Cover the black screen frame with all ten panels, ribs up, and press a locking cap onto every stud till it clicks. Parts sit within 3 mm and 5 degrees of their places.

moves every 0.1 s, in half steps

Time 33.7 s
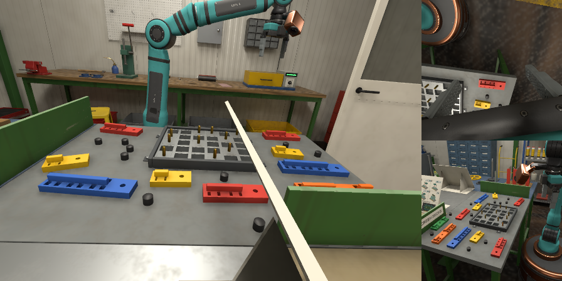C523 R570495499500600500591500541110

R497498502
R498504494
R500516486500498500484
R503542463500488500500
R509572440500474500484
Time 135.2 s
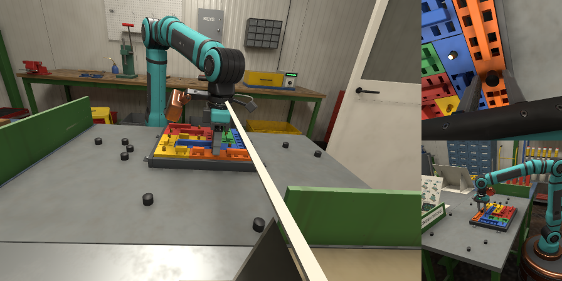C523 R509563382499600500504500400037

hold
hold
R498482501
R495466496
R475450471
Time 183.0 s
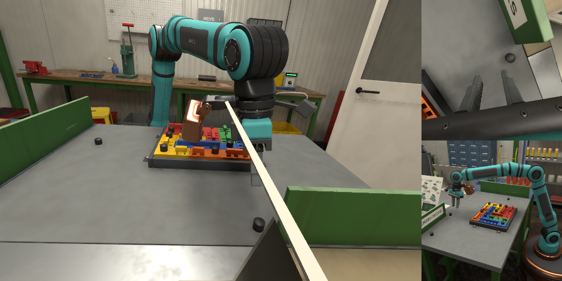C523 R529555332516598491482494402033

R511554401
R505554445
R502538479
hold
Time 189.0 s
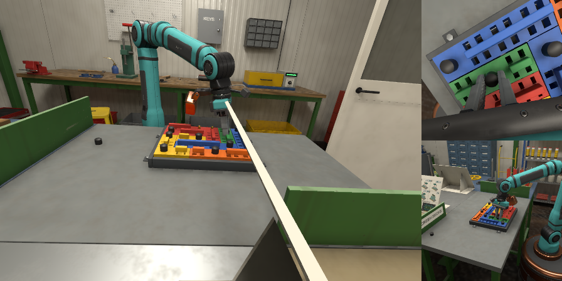C523 R520563420521598495478500402021

R500492503
R500488503
hold
hold
hold
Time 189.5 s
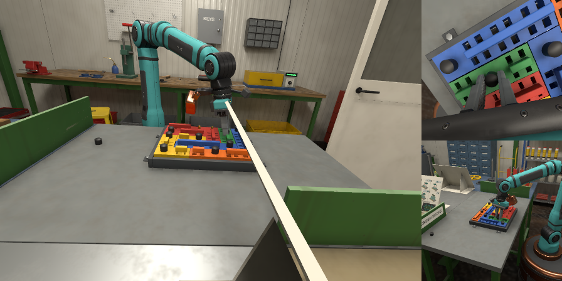C523 R520563420519598496478500402021

R500488503499500498516
hold
hold
hold
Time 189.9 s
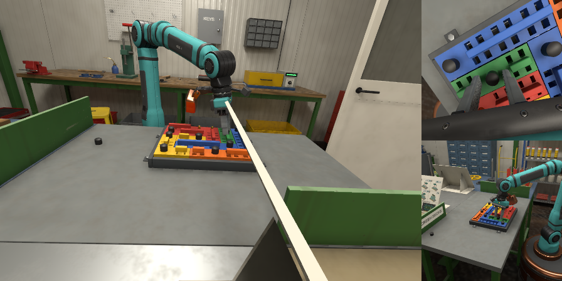C523 R520562420520598495479500402037

hold
hold
hold
R498480501
R490462500
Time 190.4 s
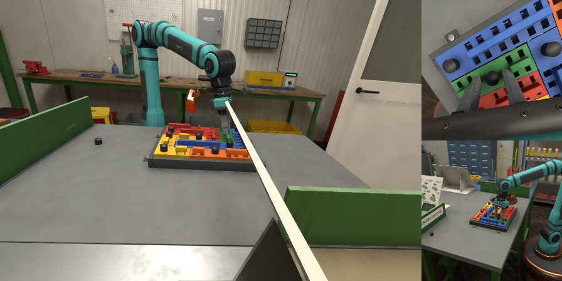C523 R520561420520598495479500402037

R451450493501504502500
R404448485501512502500
R359460478502526503500
R329474474502542506500
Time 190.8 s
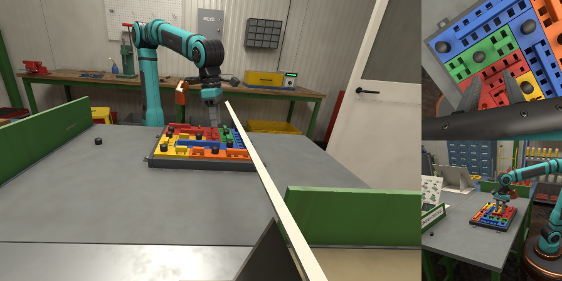C523 R507554417519598495472500404037

R315488472504554509500
R308496472504564512500
R305500471506568513500
R305498471506570513500
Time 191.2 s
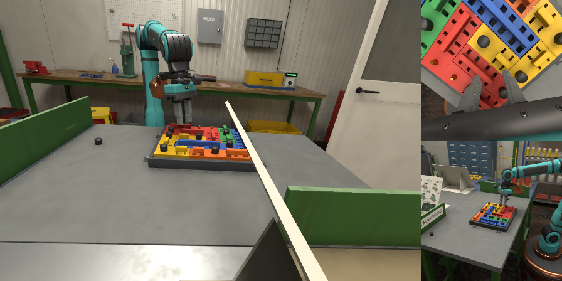C523 R479554413512599493444501417037

R304500473508572511500
R305500474508572511500
R305500474510572510500
R305500474510572510500
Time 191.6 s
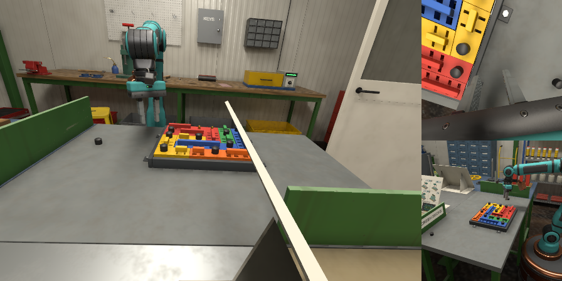C523 R454554409506600494420501439037

R305500474511570509500
R308506475511568509500
R319522477509558506500
R340542479506544505500
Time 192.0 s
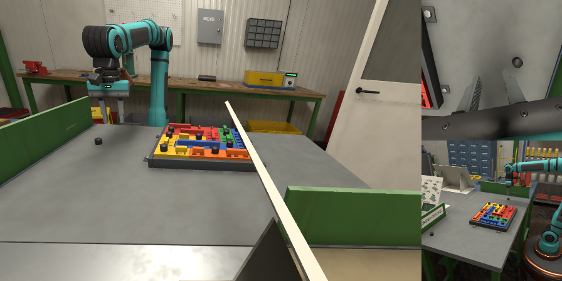C523 R422555404502600499404501473037

R385556486503528505500
R432558494
R470544499
hold
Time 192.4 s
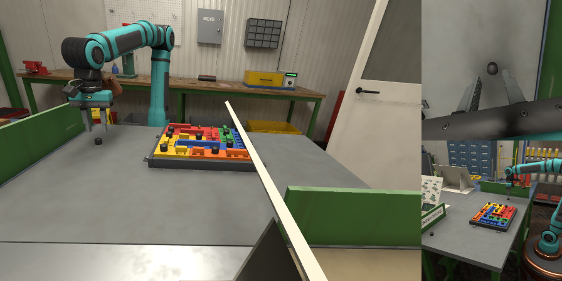C523 R411563403500600500402500482037

hold
R498502501
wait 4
R502498503
hold
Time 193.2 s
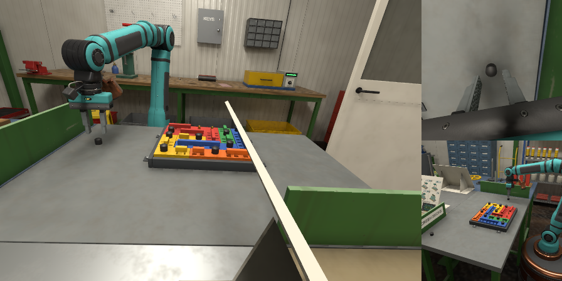C523 R411564403500600500402500482037

hold
hold
R501500502
hold
hold
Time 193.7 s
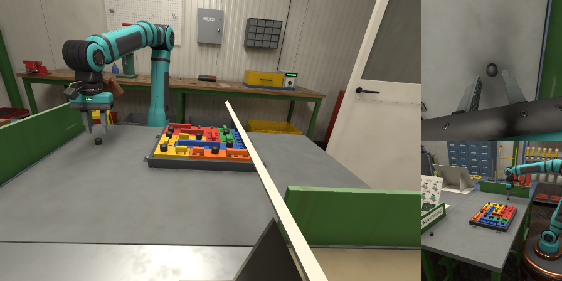C523 R411564403500600500402500482037

R500512503
R498524501
R498540501
R500546500
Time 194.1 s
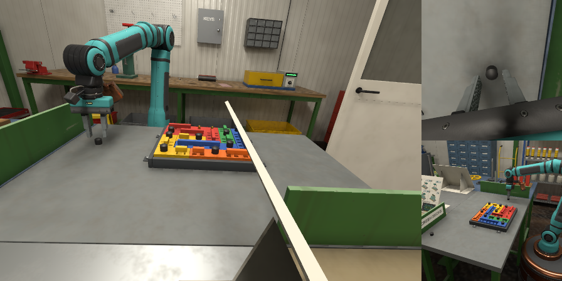C523 R411568403500600500402500482037

R501540502
R501530502
hold
hold
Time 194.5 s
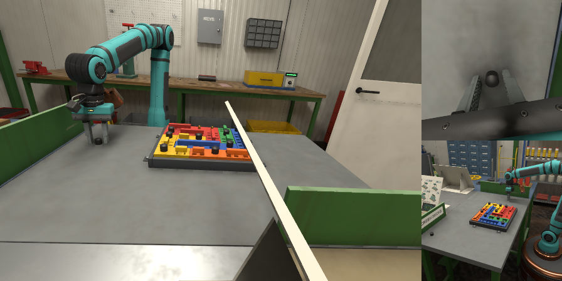C523 R411573403500600500402500482037

hold
R500498503500500500463
hold
hold
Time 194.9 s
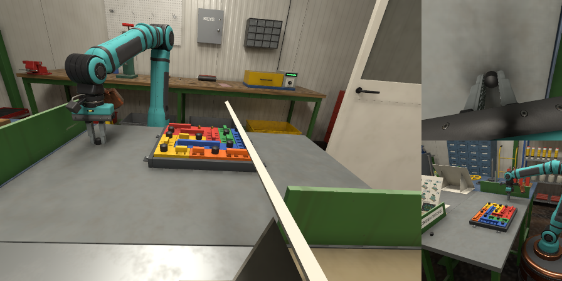C523 R411573403500600500402500482021

hold
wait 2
R501480502
R501458502
R511420505500494500500
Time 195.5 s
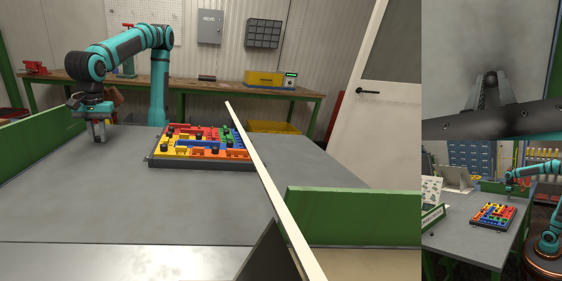C523 R411570403500600500402500482021

R528390512500484500500
R569390525500470500500
R611408539500456500500
R646444551500446500500
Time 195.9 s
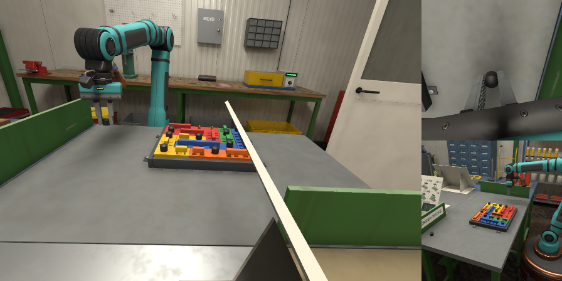C523 R421555406499600500405499468021

R665470559502442499500
R674488562500440497500
R676496564500440497500
R678498565500438497500
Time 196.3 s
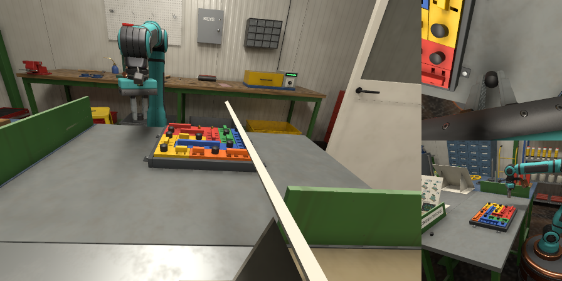C523 R447553415499600500419499441021

R678500565500438497500
R680500563500438497500
R677502563500440497500
R673506561500450497500
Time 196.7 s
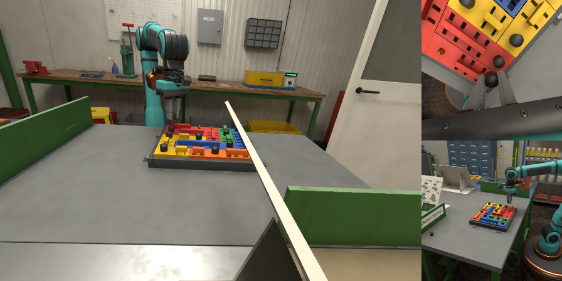C523 R470553423499600499439499421021

R662514559502460496500
R630524548
R590530534502486496500
R551526520
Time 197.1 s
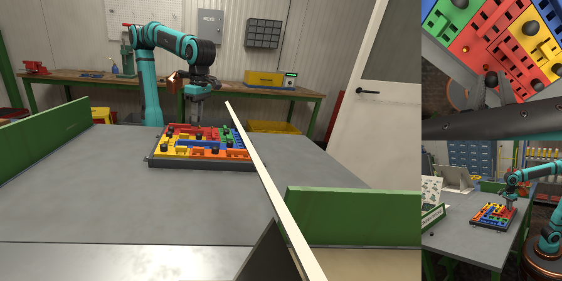C523 R491556430499600500453500412021

hold
hold
hold
hold
hold
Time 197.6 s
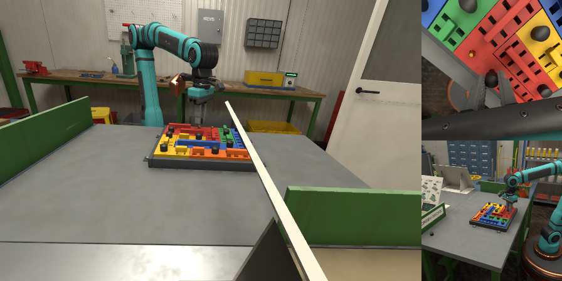C523 R495558431500600500454500411021

R497508502
R497516502
R497524502498500501500
R498526501
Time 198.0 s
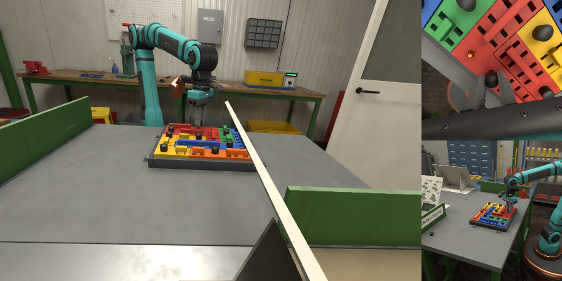C523 R494560431500600500454500411021

R498526501
R500526503
R500524503
R500522503
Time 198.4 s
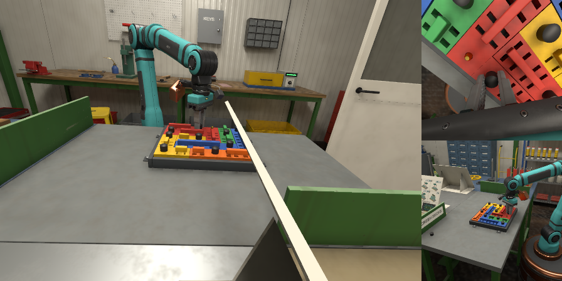C523 R494564431500600499454500411021

R501520502
R501518502
R501506502
R501492502
R501488502
hold
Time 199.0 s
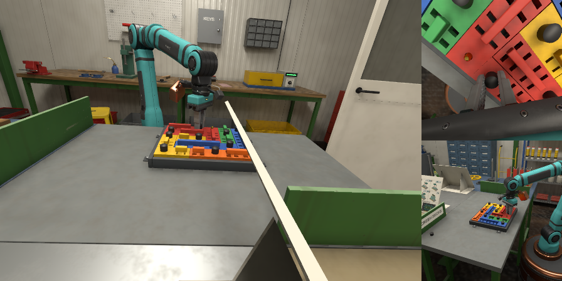C523 R494564431500600500454500411021

hold
hold
R501488502500500500516
hold
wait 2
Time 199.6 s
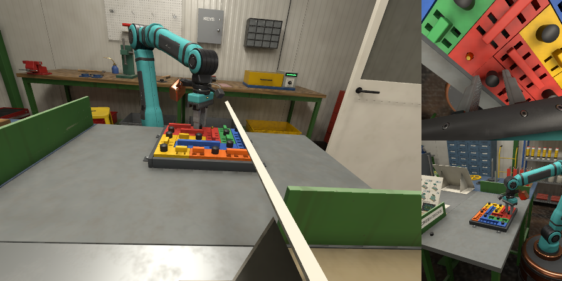C523 R495563431500600500454499411037

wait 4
R497498502
hold
hold
R498484501
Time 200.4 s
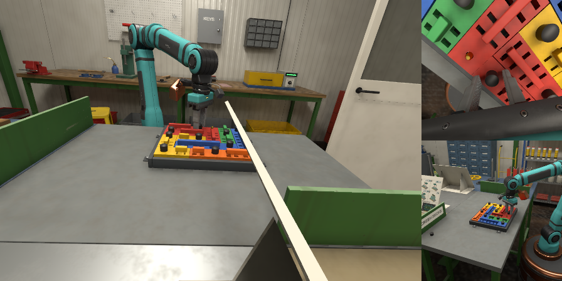C523 R494563431500600500454500411037

R502468496499500498496
R526450474
R555444449499498498500
R587456419499498498500
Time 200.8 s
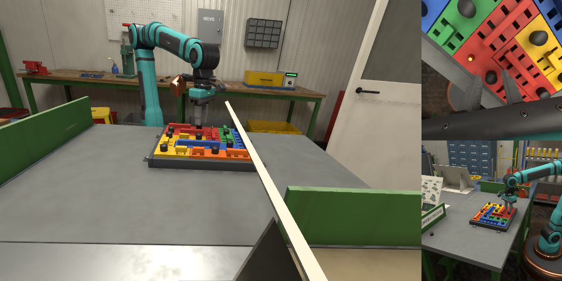C523 R497557428500600499454499411033

R609472398498496497500
R621486387497496495500
R627494382494494495500
R629496381493494493500
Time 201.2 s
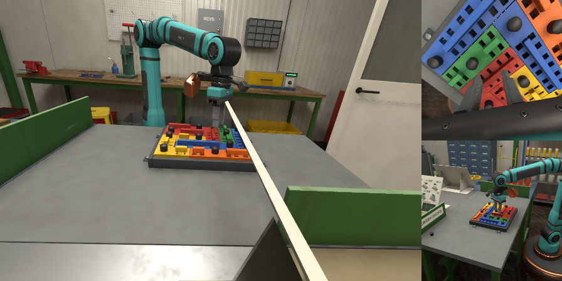C523 R514554412501600498456499410033

R631498380493494493500
R630498378491494491500
R630498378493494490500
R630498378493494490500
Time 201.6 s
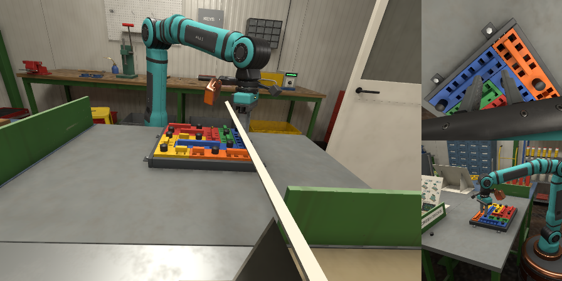C523 R533554394505600495458497409033

R630498378493494490500
R630500378491494491500
R631498377491494491500
R630498378491494491500
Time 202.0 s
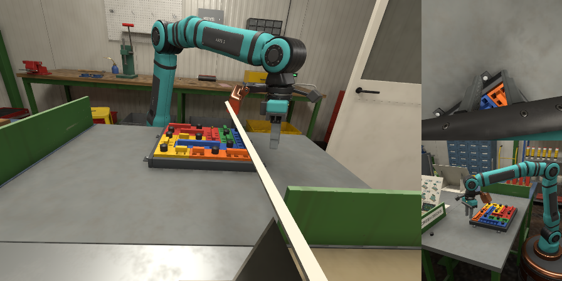C523 R553554376509599492461496408033

R630498378491494491500
R628498377491494491500
R628498377493494490500
R628500377494494492500
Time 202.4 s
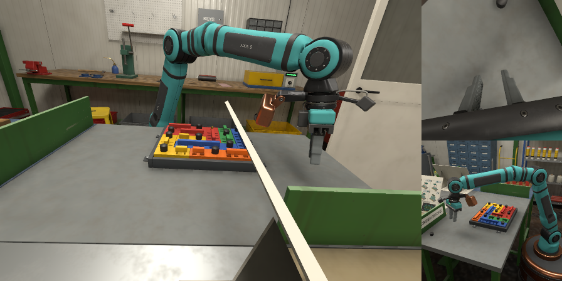C523 R570554360512599489463495407033

R626506381494496492500
R616522390495496493500
R601540404
R568552434
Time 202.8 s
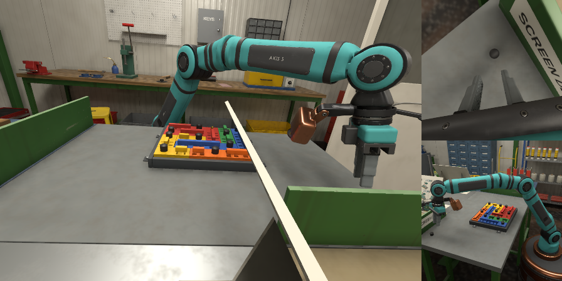C523 R591557340516598488466494406033

R537552462
R514536485498500497500
hold
hold
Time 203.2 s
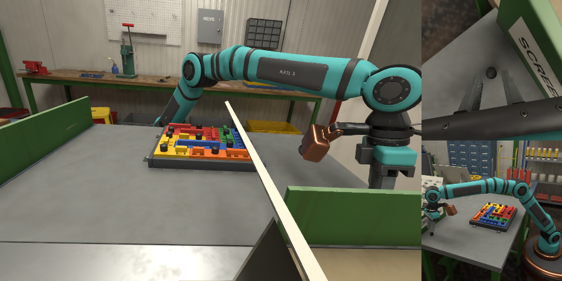C523 R596563336517598487466493406033

hold
hold
hold
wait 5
R496508501
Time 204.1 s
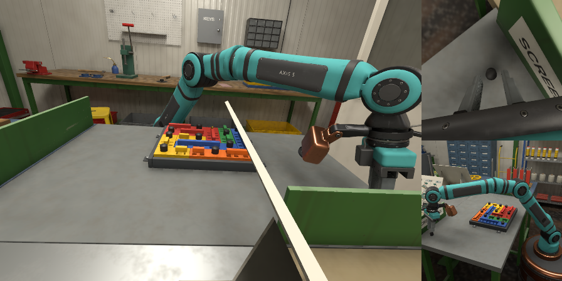C523 R596564335517598487466493406033

R496522501
R497538502
R498544501
R498538501
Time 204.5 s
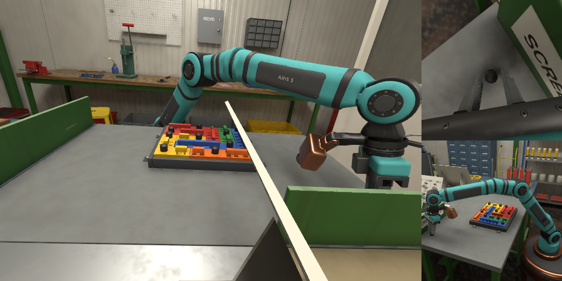C523 R596569335517598487466493406033

R498526501
R497514502
hold
hold
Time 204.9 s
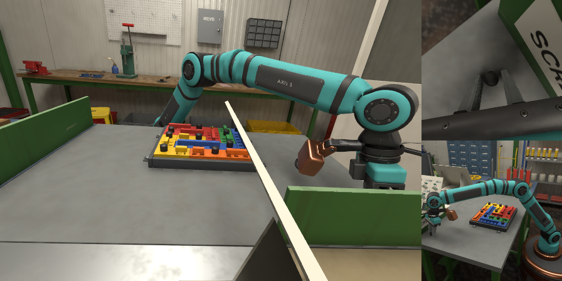C523 R596572336517598487466493406033

R497498500500500500467
hold
hold
hold
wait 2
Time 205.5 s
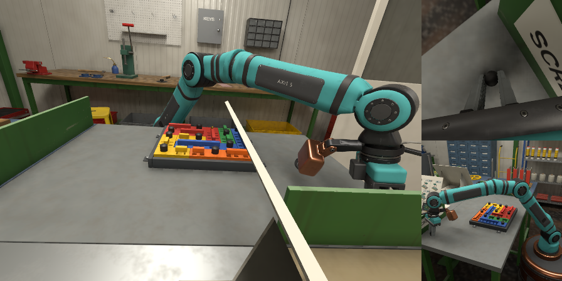C523 R596572335517598487466493406021

R498480501
R497458502
R488418511
R476388525
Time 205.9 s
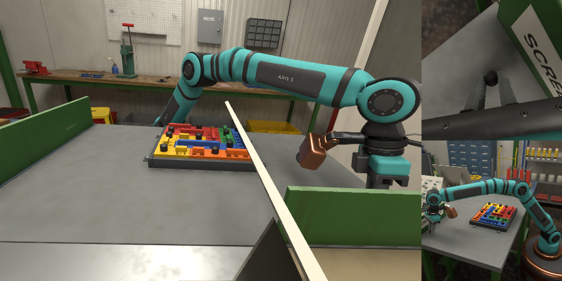C523 R595566336517598487466493406021

R447388557
R416408589502500499500
R391442616
R377468631
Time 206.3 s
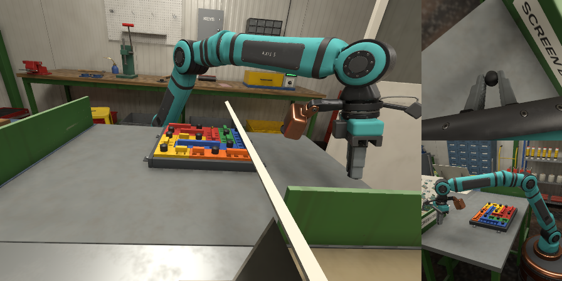C523 R584553348518598487466494406021

R371486636504500499500
R370496639
R369498640
R369498640504500499500
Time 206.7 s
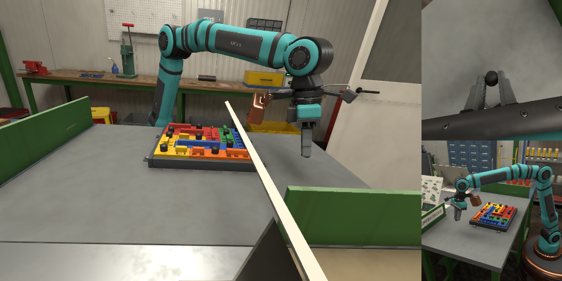C523 R565553369519598488466495406021

R369496640
R369496640506500501500
R369498640
R369498640506500501500
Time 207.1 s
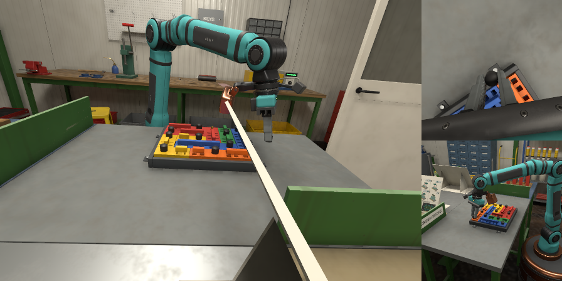C523 R546553389519598490466497406021

R370498639
R370498639504500499500
R370498639
R370500639
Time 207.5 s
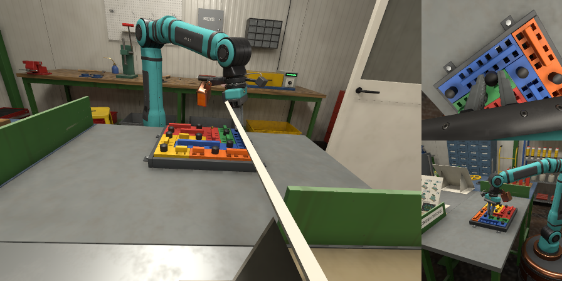C523 R529553407519598491466498406021

R374504636503500500500
R381510626
R407520600
R434526569
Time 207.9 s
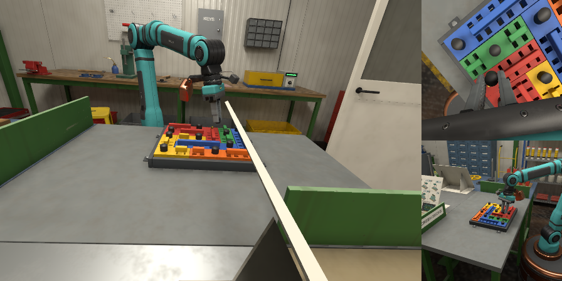C523 R511554427520598492466499406021

R463524538
hold
hold
hold
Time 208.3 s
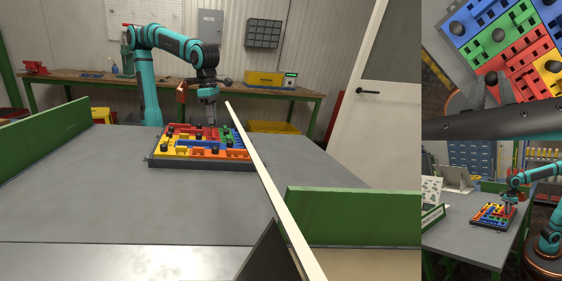C523 R507557431519598492466499406021

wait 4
R500498503
R501498502
hold
hold
R500506503
R498512504
R497522502
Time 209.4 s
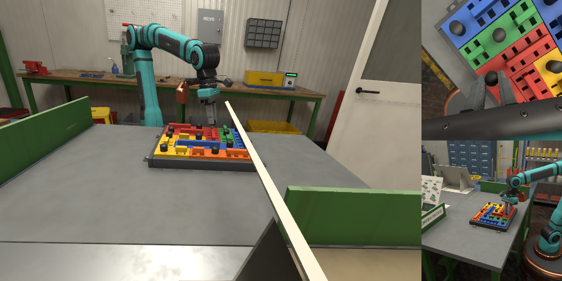C523 R507558432519598492466499406021

R498524501
R498526501
R498526501
R498526501
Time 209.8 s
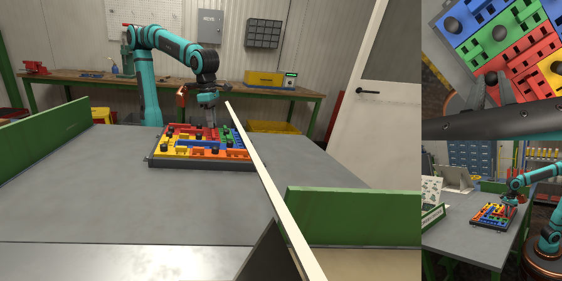C523 R507562431519598492466499406021

R498522501
R498518501
hold
R500504500
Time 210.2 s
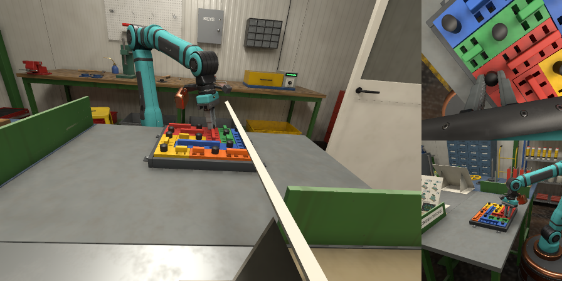C523 R507563432520598492466499406021

R500492500
R500488500
hold
hold
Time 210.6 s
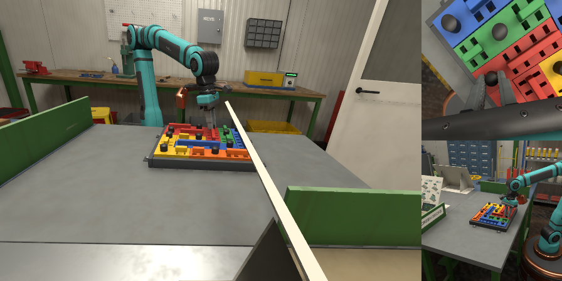C523 R507563432519598493466500406021

hold
R500488500499500498516
hold
hold
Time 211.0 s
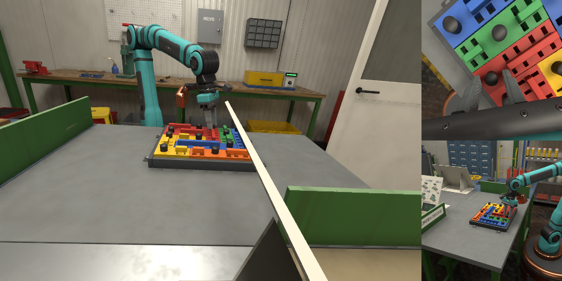C523 R507562431519598493466500406037

hold
R500496503
R500486503
R500468503
R498434501
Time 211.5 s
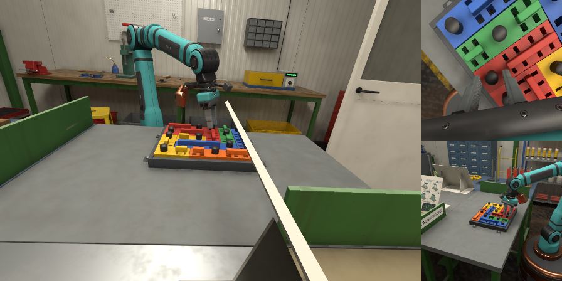C523 R507560432519598492466500406037

R497402502500500500540
R490372510500500500540
R482356520500500500540
R472356532500498500540
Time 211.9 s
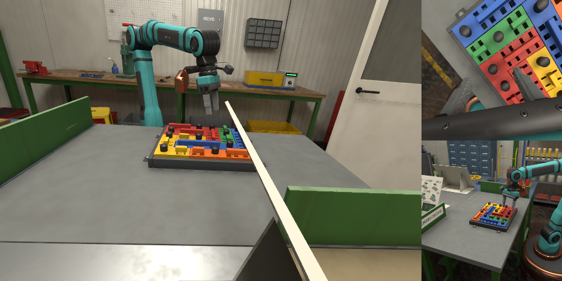C523 R506544432519598492466500406078

R465368540500498500532
R466396539
R472426532500500500500
R482456520
